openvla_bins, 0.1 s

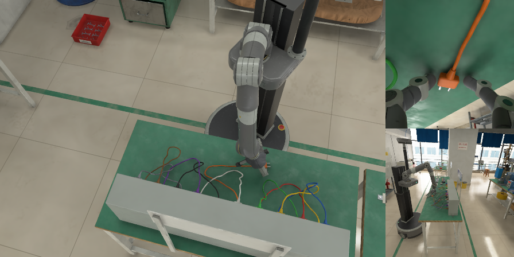R 352 181 1792, 40 36 84, -27 -84 48, 46, tips 0 -35 176, 30 125 157, 0 34 179, -30 125 157. Base. Camera 2471, -5 -49 -87

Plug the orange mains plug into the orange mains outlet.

128 128 128 128 128 128 58 128 128 128 128 128 128 128 128 128 128 128 128 128 128 128
